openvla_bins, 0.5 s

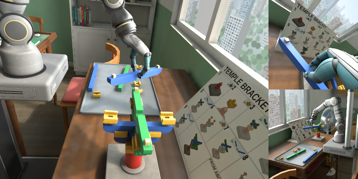R 12 -57 600, -10 85 51, 79 38 -48, 12, tips 15 25 105, 18 51 106, 5 49 104. Base. Camera 493, 10 -86 -51

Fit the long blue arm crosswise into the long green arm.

133 134 62 121 189 163 1 126 127 128 128 128 128 128 128 128 128 128 128
